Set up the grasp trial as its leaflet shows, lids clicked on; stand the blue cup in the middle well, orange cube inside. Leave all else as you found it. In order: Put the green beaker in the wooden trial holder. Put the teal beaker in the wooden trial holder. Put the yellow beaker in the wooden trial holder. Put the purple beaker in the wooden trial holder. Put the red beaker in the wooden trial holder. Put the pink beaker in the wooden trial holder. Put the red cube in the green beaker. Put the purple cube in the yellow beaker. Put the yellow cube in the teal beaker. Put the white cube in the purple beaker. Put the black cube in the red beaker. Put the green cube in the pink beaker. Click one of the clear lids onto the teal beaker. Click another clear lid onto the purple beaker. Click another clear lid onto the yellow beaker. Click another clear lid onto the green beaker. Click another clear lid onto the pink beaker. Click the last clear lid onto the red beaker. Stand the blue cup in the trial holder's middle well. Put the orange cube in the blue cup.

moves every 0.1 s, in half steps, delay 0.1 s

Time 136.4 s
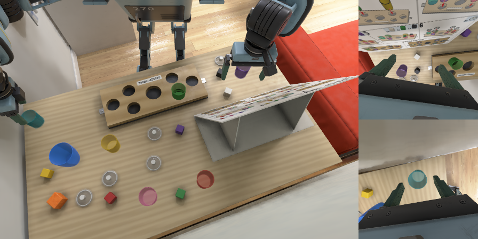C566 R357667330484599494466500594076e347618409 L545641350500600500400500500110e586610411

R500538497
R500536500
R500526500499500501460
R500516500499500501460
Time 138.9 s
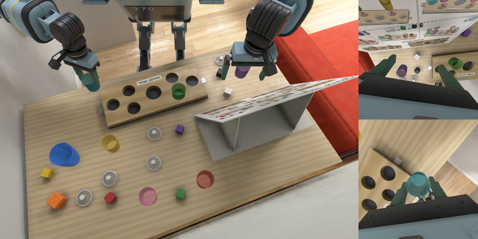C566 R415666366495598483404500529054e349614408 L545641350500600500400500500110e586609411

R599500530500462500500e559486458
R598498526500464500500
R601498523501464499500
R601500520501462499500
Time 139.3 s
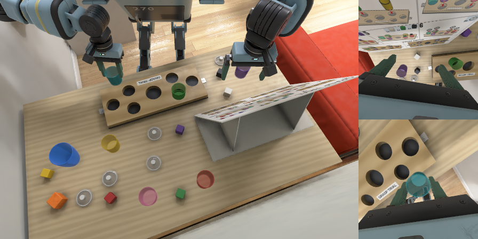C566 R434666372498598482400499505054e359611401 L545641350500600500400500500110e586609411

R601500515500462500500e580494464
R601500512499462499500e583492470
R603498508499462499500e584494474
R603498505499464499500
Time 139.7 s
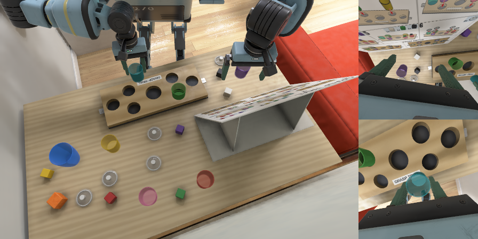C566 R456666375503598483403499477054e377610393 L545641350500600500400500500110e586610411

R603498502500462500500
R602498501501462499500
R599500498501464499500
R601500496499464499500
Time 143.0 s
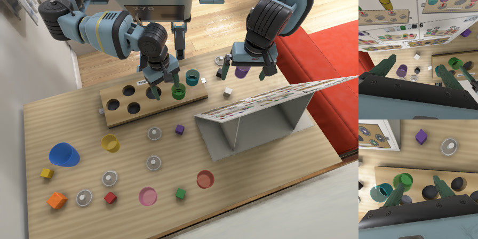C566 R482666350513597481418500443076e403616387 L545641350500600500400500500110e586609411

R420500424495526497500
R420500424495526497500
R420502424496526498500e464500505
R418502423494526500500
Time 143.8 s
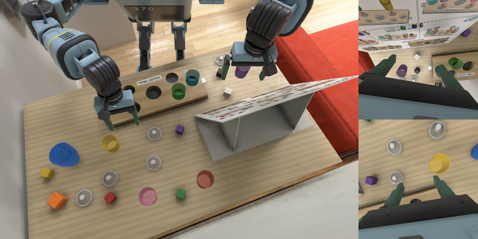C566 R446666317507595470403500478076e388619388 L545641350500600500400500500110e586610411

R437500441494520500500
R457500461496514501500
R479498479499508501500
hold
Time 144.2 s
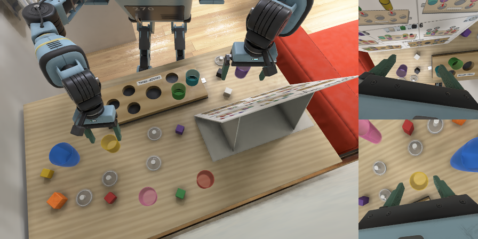C566 R434666305503594466400500491076e388620387 L545641350500600500400500500110e586610411

R500500500
hold
R500502500
R503512500
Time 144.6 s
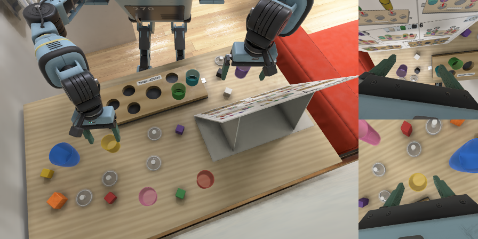C566 R434666305503594466400500491076e389620387 L545641350500600500400500500110e586610411

R506524500
R504534499
R503538500
R501534501
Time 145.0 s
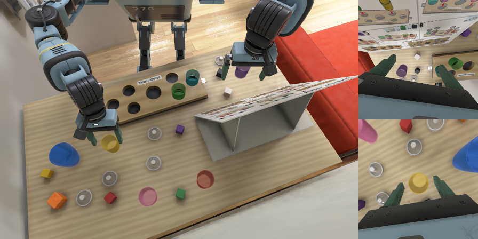C566 R435671305503594466400500491076e389622387 L545641350500600500400500500110e586610411

R500528500499500499460
R500518500499500499460
R500508500500500500460
R500500500500500500460
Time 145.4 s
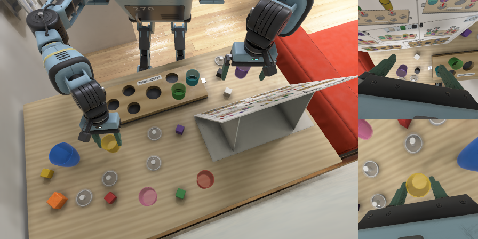C566 R435676305503594466400500491055e388625387 L545641350500600500400500500110e586610411

R500500500500500500490
R500498500500500500490
R500492500500500500490
R502476506
R506460516
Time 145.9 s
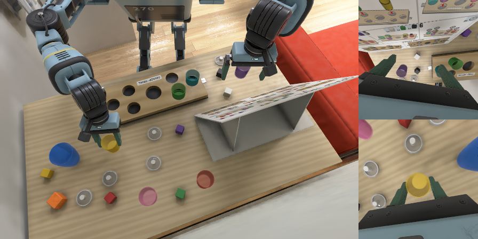C566 R435676305503594466400500491054e388625387 L545641350500600500400500500110e586610411

R519454545
R532460576
R540474590e465466515 Le500500500
R541488595
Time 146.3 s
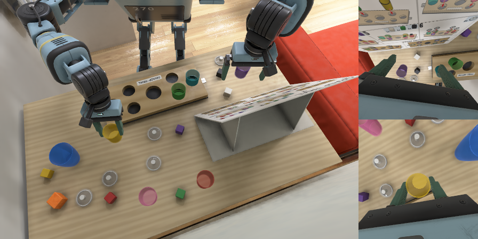C566 R439667314503594465400500491054e383619389 L545641350500600500400500500110e586610411

R542496599
R541498595
R532498576
R522498552
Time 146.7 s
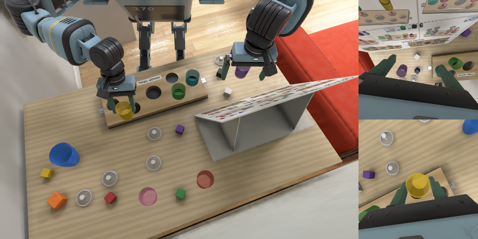C566 R448665335503594465400500491054e378615391 L545641350500600500400500500110e586610411

R511500528
hold
hold
hold
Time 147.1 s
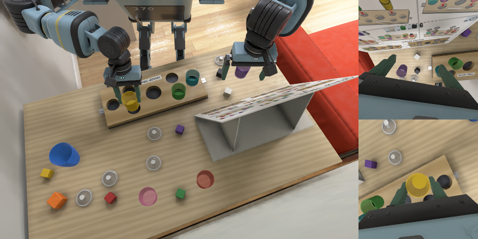C566 R451665342503594466400500491054e378614391 L545641350500600500400500500110e586610411

R501514499
R501528499
R500540500
R500542500
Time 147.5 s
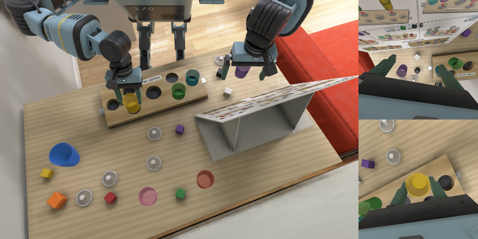C566 R451669342503594466400500491054e378615391 L545641350500600500400500500110e586610411

R500532500
R499518501500500500515
hold
hold
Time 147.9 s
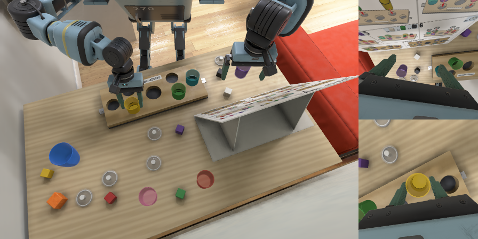C566 R451675342503594466400500491069e377619390 L545641350500600500400500500110e586610411

hold
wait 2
R501482499 L485508513500502500483
R499460499 L469516528500504500466
R485442486 L449526542500506500500e505498506
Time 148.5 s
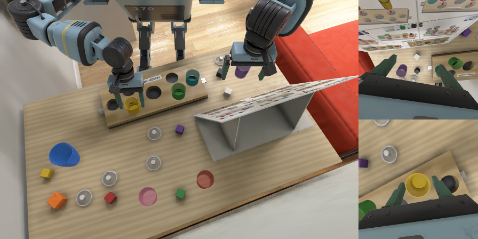C566 R451674342503594466400500491069e377618391 L544641351500600500400500500100e586610411

R468438470 L433532554500506500500
R451450450500498500500 L425536561500508500500
R437470438501498501506 L425538563501508501500
R432486432e484500506 L425538563501508501500
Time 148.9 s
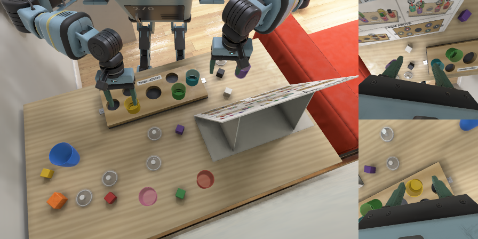C566 R445662336503594466400500491069e375614392 L531648362501600499400501505076e587610412

R432494432e484504506 L425538563501508501500
R429496432497498500500e490506501 L427536562501508501500
R429498432 L428534558501508501500
R432500432 L443530548501506499500
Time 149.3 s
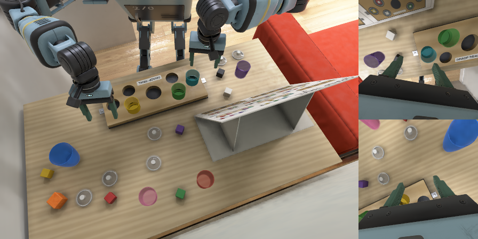C566 R429659321503594466401500490075e372615393 L515656376500600499401500511076e584611409

R436498437500500500500 L461518532500504500500
R449498452 L482510516501502501500
R465498467 L494504505
R484500482
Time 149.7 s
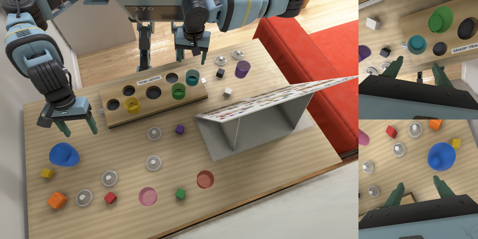C566 R416659308504594466401500489075e374617392 L506661383500600500401500514076e580612405

hold
hold
R500498500
L500498500
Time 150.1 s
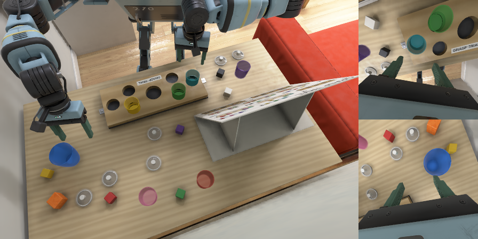C566 R414659306504594466401500489075e375617392 L506661384500600500401500515076e580612405

R500490500e500496500 L500490500e499508496
R500474500e501486501 L500476500e496518490
R500458500e505474503 L500462500e495516488
R500450500499498501500e508464503 L500452500499500499500e492506488
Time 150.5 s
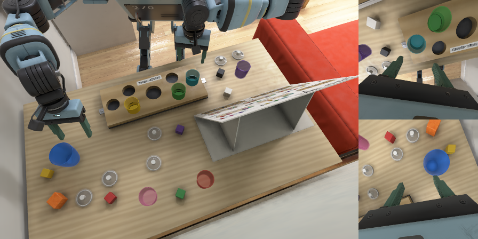C566 R413656306504594466401500489075e375616392 L506658384500600500401500515076e579613404

R500442500e510460505 L500444500e489500491
R500454500500500500500e508466503 L500454500e490496495
R500460500e508466503 L500460500e493488498
R500460500e508464503 L500458500e493484498
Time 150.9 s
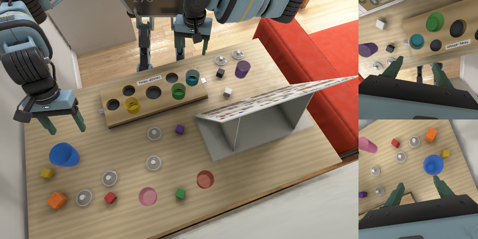C566 R413645306504594465401500489075e377608393 L506647384500600500401500514076e577614402

R500462500e508468503 L500464500e494486500
R500464500e508468503 L500464500e494486500
R500460497e508462503 L499460499e492486499
R500468500e508464503 L499464499e492488499
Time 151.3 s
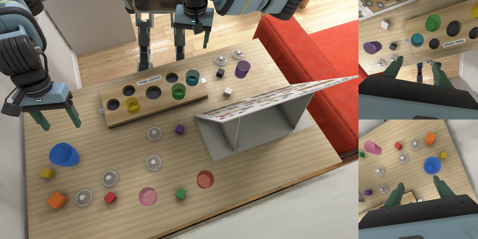C566 R413636306504594465401500489075e379600393 L506639384500600500401500514076e576610402

R500480500e507474502 L500478500e493496501
R500496500 Le493512498
L500502500501502501500
hold
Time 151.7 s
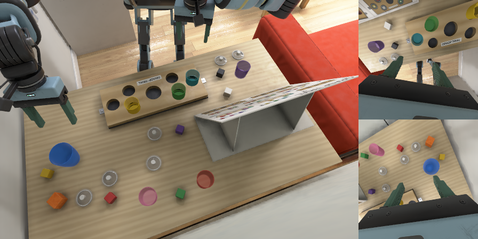C566 R414631306504594465401500489075e380595394 L506633384500600500401500514076e574609402

R500492500500500500500
hold
B500500501
B504500509
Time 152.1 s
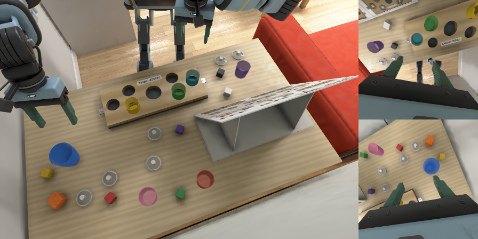C566 R413632306503594466401500489075e380596394 L506634384500600500401500515076e574610402

B509500522
B515501537
B520502550
B525502561
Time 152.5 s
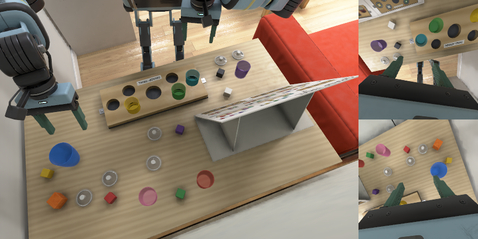C566 R425631300506594466402500483075e386596385 L512633383500600500400500509076e579610405

B528502568
B529502572
B529502572
B528502569
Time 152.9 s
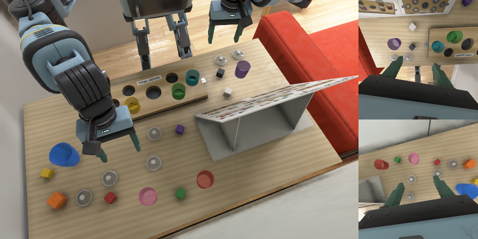C566 R465632283512594468407500463075e410595360 L534634382500600500401500489076e595610417

B525502564
B521502554
B517501542
R499498501 B512501529
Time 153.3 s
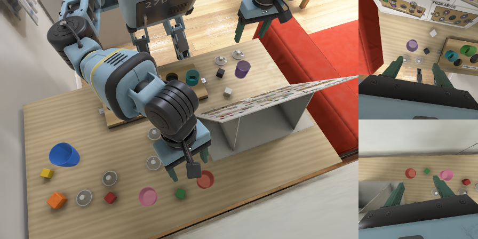C566 R506632276518594471416499446075e437595340 L555634386500600500405500470076e608610432

B505500514
hold
hold
hold
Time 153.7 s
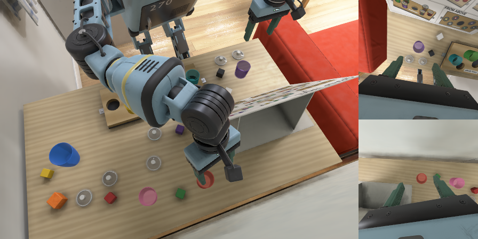C566 R518632275519594472419499442075e446595336 L561634388499600500406500465076e611610437

hold
L503522495e502498506
L501544492e506494513
L500570494e510494520
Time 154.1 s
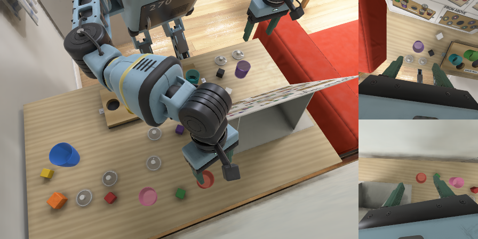C566 R517632275520594472419500442075e445595336 L560635388500600500406500465076e611610438

L500590497e511498522
L501602499e509518519
L500596500e503536513
L499578501e501538510
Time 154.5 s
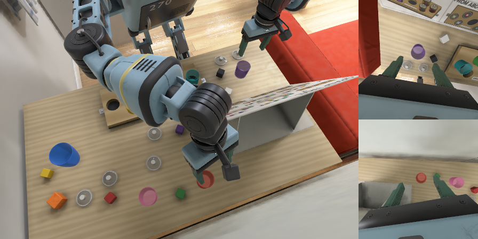C566 R517632275520594472419500442075e446596336 L561654387500600500406500465076e613611441

L500554500e500526506
L500528500
hold
hold
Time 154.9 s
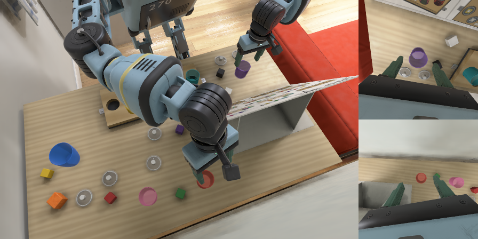C566 R517632275520594472419500442075e446595336 L561666387500600500406500465076e613617443

hold
L500514500
L500528503
L498538504
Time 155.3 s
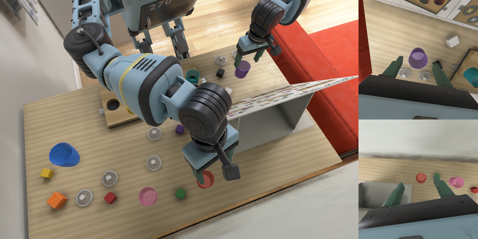C566 R517632275520594472419500442075e445595336 L560669387500600500406500465076e613619443

L500540503
L500536500
L500528500500500500460
L500518500500500500460
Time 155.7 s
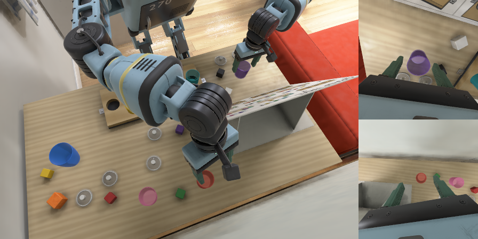C566 R517632275520594472419500442075e445595336 L560677387500600500406500465076e613622444

L500508500500500500460
L500502500500500500460
L500500500500500500490
L500498500500500500490
L499492501500500500490
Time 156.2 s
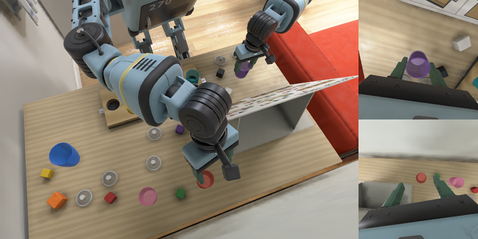C566 R517632275520594472419500442075e446595336 L560678387500600500406500465055e613623444

L493476504
L482462510
L454458527
L428462542
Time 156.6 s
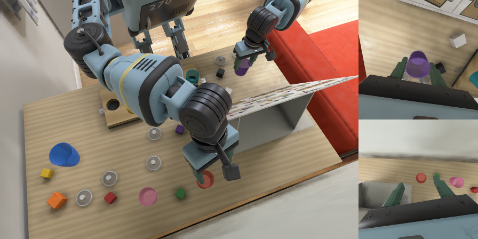C566 R517632275520594472419500442075e446595336 L559673389500600500406500465055e613621443

L415476551
L410488553e472498450
L405494549
L401496539
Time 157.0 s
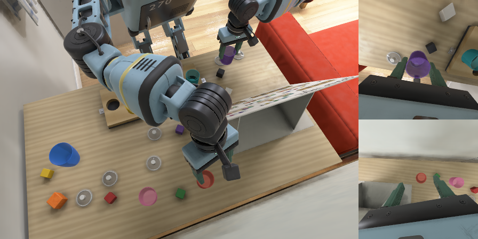C566 R517632275520594472419500442075e446595336 L541668399500600500406500465055e609620435

L398498518
L397498495
L398498473
L405496456500500500500
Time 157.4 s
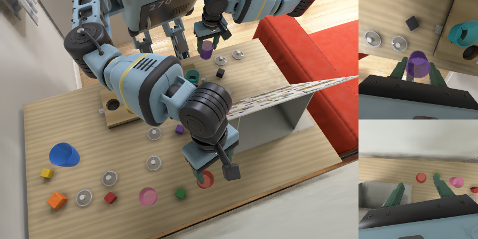C566 R517632275520594472419500442075e446595336 L520667403500600500406500465055e594622418

L414496440
L421498429
L425498425
L429498426
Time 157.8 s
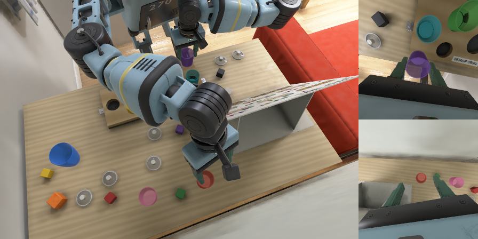C566 R517632275520594472419500442075e446595336 L500666391500600501406501465055e575621404

L446498439
L463498455
L482498476
hold
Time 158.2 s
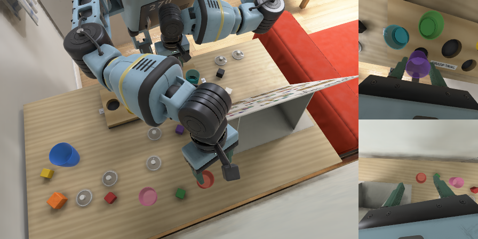C566 R517632275520594472419500442075e446595336 L488666378500600500406500465055e562620398

R500500500
hold
L500502500
L500516500
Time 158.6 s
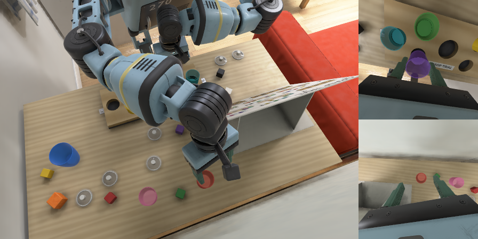C566 R517632275520594472419500442075e445595336 L487666378500600500406500465055e561620398

L500530500
L501540499
L500542500
L500532500
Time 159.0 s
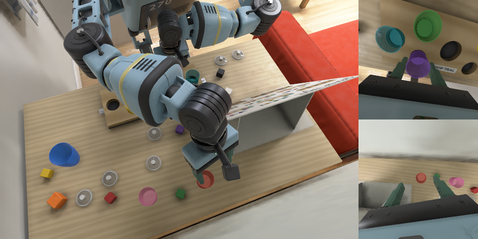C566 R517632275520594472419500442075e445595336 L487671377500600500406500465055e561622398

L500518500500500500515
hold
hold
hold
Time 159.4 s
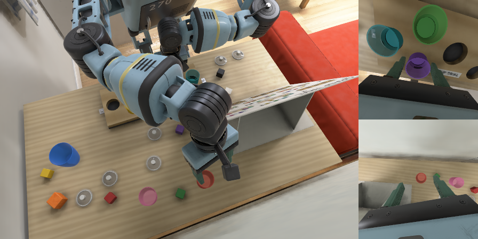C566 R517632275520594472419500442075e445595336 L487676378500600500406500465070e561625399

hold
hold
R488516495 L500478500
R471534488 L506454500
R453556480 L526438499
